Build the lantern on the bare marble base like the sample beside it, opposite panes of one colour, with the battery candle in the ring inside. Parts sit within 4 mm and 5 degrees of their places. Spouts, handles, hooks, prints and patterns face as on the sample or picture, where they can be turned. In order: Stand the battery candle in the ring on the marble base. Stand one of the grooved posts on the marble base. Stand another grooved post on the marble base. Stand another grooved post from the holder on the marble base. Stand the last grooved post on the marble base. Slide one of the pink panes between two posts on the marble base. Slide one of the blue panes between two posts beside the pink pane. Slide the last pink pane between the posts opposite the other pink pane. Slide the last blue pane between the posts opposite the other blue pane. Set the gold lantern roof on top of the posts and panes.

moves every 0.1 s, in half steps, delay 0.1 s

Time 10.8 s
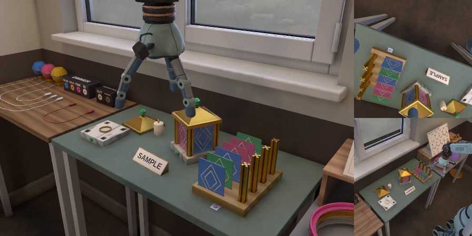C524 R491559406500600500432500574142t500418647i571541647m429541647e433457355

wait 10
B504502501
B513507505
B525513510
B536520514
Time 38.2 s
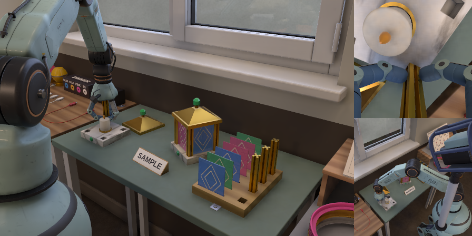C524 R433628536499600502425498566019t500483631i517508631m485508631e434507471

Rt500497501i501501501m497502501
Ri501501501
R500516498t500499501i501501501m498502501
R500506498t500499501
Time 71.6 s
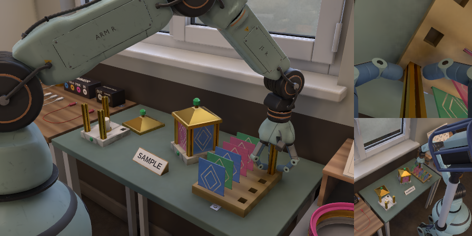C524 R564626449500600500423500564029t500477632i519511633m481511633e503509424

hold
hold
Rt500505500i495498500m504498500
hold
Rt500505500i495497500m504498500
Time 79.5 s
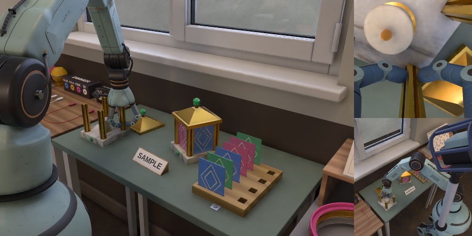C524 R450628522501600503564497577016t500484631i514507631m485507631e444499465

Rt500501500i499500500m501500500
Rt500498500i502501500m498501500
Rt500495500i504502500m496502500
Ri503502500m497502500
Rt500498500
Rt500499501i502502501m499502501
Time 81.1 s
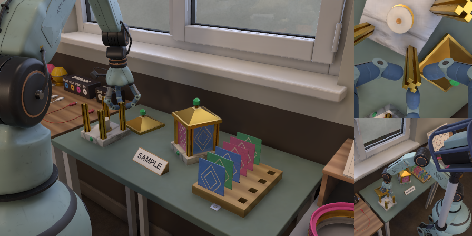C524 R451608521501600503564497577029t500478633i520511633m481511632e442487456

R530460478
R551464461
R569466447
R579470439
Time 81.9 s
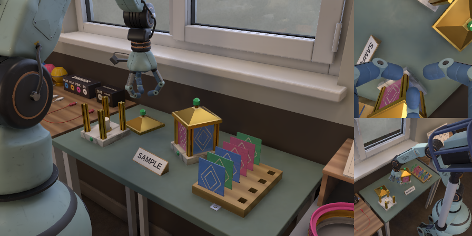C524 R474592503500600502564498577029t500478633i520511633m481511632e451473440

R585484433
R585486433
R587488433
R587492433498500500500
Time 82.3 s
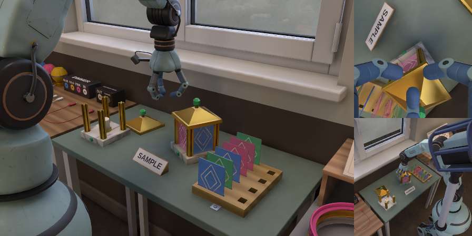C524 R492589489500600502564499577029t500478633i520511633m481511632e457470432

R585494433
R585498435
R585502433498502498500
R585508433
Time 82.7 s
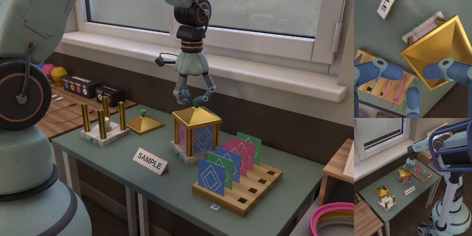C524 R511587474499600502564499577029t500478633i520511633m481511632e464470426

R587512433
R583522437498500500500
R577534441
R565544451
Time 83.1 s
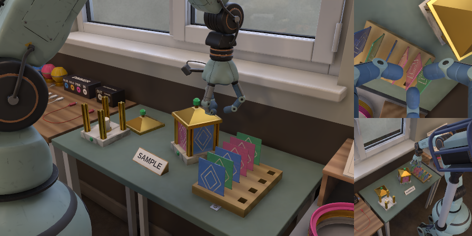C524 R529590460499600501564500577029t500478633i520511633m481511632e473473422

R542548467
R520544482
R508530494
R502516500
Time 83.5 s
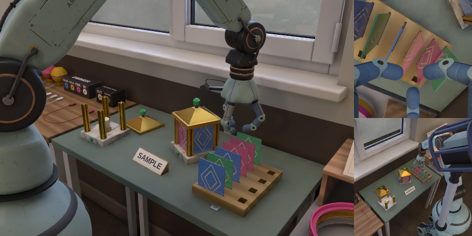C524 R539599452499600500564500576029t500478633i520511633m481511632e482480422

hold
hold
hold
Rt500509503i494497502m506497502
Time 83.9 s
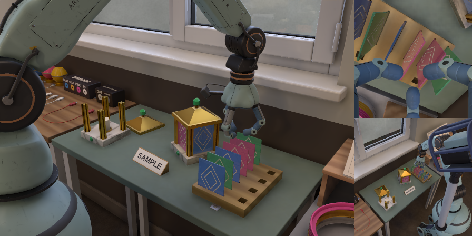C524 R539601452500600500564500577029t500478633i520511633m481511632e482481422

hold
Rt500510502i494497502m506497502
Rt500506500i494497501m506497501
Rt500504501i494497501m506496501
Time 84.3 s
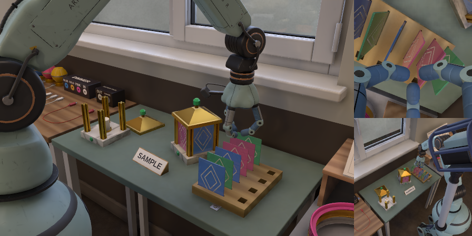C524 R539601452500600500564500577013t500488636i514508635m487508635e482481422

Rt500501501i494497501m505497501
Rt500500502i497498502m502498502
Ri500500503m500500503
Rt500499502i502501504m498501504
Ri503501504m498501504
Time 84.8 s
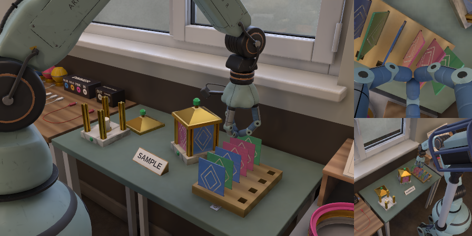C524 R539601452500600500564500577006t500490638i510506639m491505639e482481422

Ri503501504m497502504
Ri503502504m497502504
R500502500t500499501i503502504m496502504
R500508500t500498502i504502503m496502503
R498512500t500497503m497502503
R498516500500500498500t500497504
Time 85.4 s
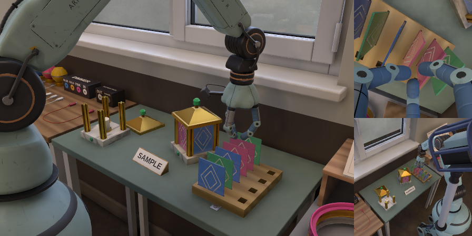C524 R539602452500600500564500576015t500488640i515509645m485508645e483481422

R498516500t500496504
R498516500t500496504
R500516500t500496503
R500518500
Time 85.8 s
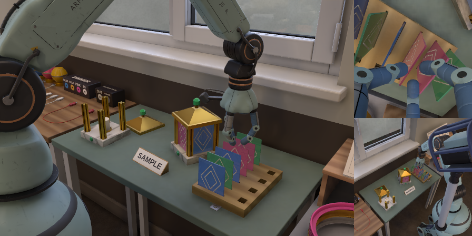C524 R539605452501600500564500577021t500483645i516509646m483510647e484482423

R500518500
R500516500
R500514500
R500508500
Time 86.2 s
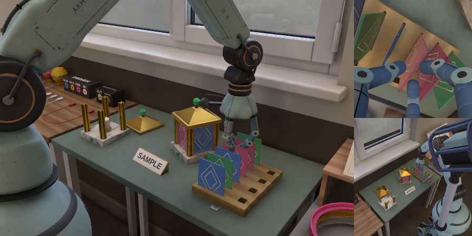C524 R539609452501600500564500577022t500481647i516509646m483510647e485484424

hold
hold
Rt500508501i494497501m506496501
Rt500509501
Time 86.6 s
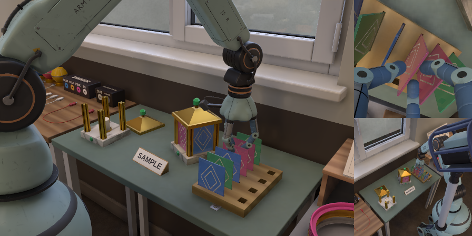C524 R539610452501600500564500577022t500481647i516509646m483510647e486485424

Rt500509499i494497500m506496500
Rt500505499i494497499m506497498
Rt500504499i495497499m506497498
Rt500506498i494496499m508495497
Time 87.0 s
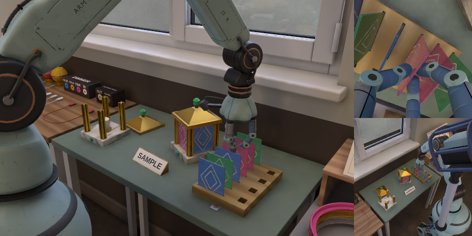C524 R539610452501600500564500577006t500490647i510506647m490506647e486485424

Rt500507498i495495500m508494497
Rt500509496i495494499m508493496
Rt500510495i494493497m507492495
Rt500511494i494492495m507491495
Rt500512493i497493496m506491494
hold
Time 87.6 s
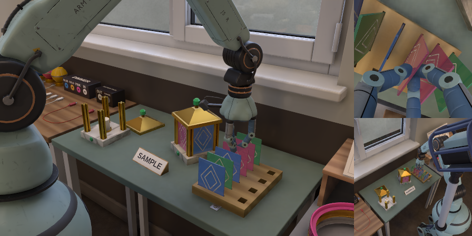C524 R539610452501600500564500576001t500491648i507505648m494505647e485485424

R500498500
R500486500
R500470500
R500446500
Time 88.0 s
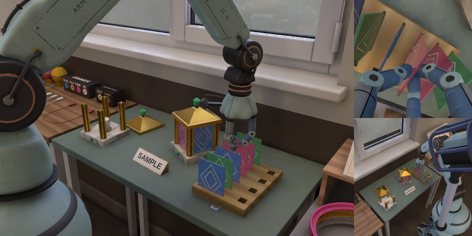C524 R539608452501600500564500577001t500491647i507505648m494505646e485484424

R496424504
R486406512
R472402522
R456408535
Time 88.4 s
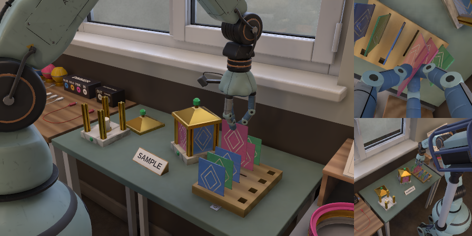C524 R536588454501600500564499576001t500491647i507505648m494505646e475474420

R441418545
R433434553
R427446559
R421458563
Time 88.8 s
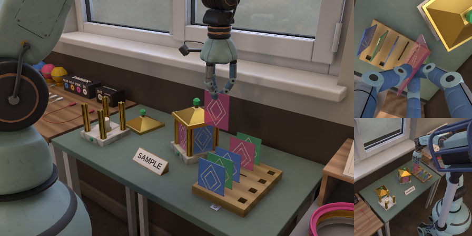C524 R524575464501600500564499576001t500491647i507505648m494505646e466468419

R419466565
R415474565
R415480567
R415486567
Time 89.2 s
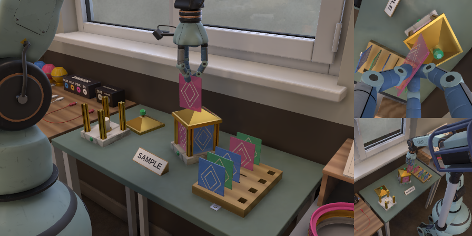C524 R506568478501600500564499576001t500491647i507505648m494505646e456464420

R413492569500498502500
R415496569
R413500569
R413502569
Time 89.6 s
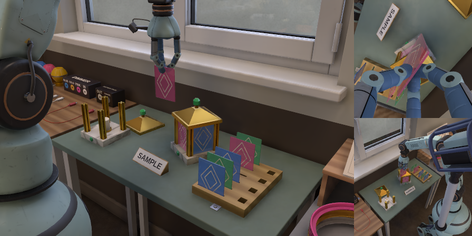C524 R487566493501600500564500577001t500491647i507505648m494505646e451464425

R413506569
R413510567
R413512569
R415516567
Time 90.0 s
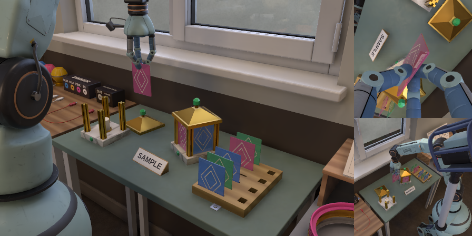C524 R468567508501600500564500577001t500491647i507505648m494505646e446467432

R415522567
R417526565
R421528561
R439528547
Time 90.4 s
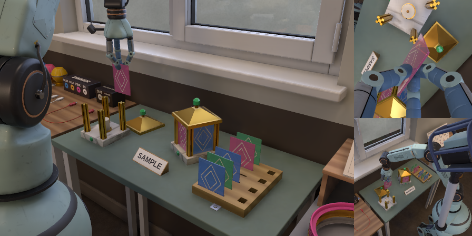C524 R450572522501600499564500577001t500491647i507505648m494505646e441473443

R458528533
R476524520
R492516508
R498508502
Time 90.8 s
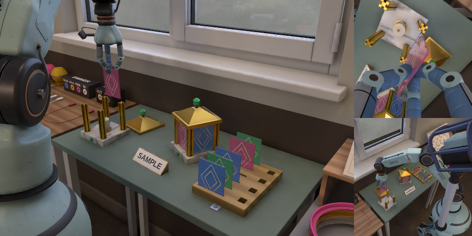C524 R442578529500600500564500577001t500491647i507505648m494505646e437479450

hold
hold
hold
R500504500
R498508500500498500500
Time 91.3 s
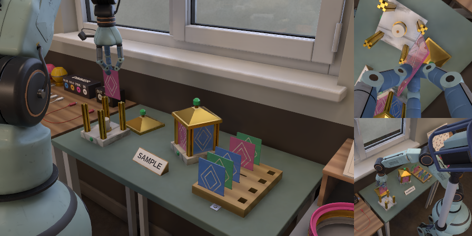C524 R442578529500600500564500577001t500491647i507505648m494505646e437479451

R498512500
R500512500
R500512500
R500510500
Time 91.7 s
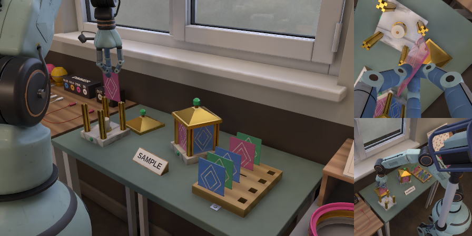C524 R442581529500600500563500578001t500491647i507505648m494505646e437480452

R500506500
hold
hold
R500514498
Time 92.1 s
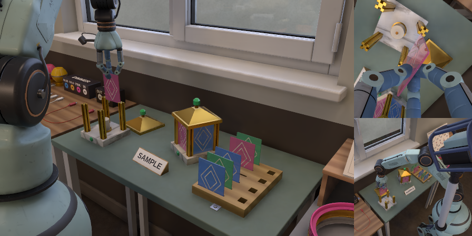C524 R442582529500600500563500578001t500491647i507505648m494505646e437480452

R500528498
R502546498
R502556500502500502500
R500562500
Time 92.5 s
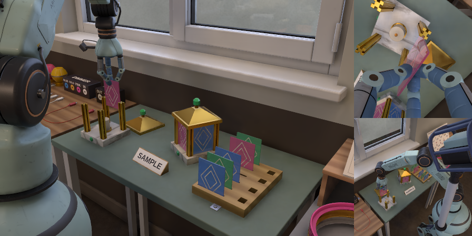C524 R442589529500600500563500578001t500491647i507505648m494505646e437482454

R500560500
R500558500
R500552500
R500536500
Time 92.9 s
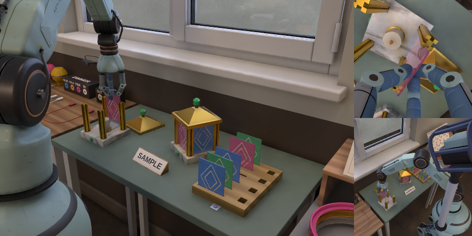C524 R442602529499600500563500578001t500491647i507505648m494505646e438488458

R500520500
R500510500
hold
hold
Rt500493499i506503500m494503500
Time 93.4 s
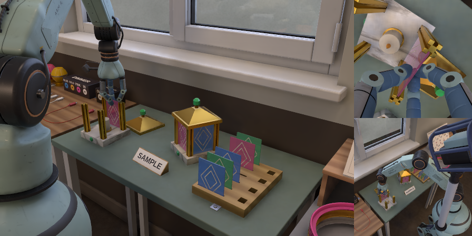C524 R442606529499600501563500578001t500491647i507505648m494505646e438490460

hold
Rt500492499i506503500m494504500
Rt500490500i506504500m494503500
Rt500495501i505503500m494503501
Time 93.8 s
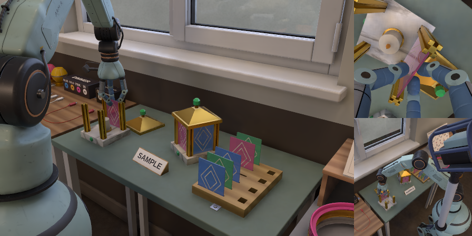C524 R442607529499600501563500578013t500484646i512507647m489507646e438490460

Rt500499501i503501500
hold
Rm499500500
Rt500501500
hold
